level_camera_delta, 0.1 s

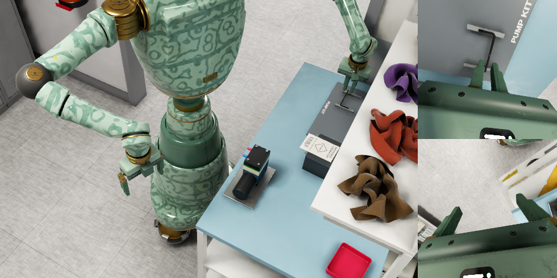R -182 1144 776, 0 100 0, 78 0 63, 110. L 545 1231 1264, 0 100 1, -86 0 50, 15. Base. Camera 1296, 1 77 63, 100 -1 0

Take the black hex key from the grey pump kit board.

R500500500 L499507501500500500500 B500500500
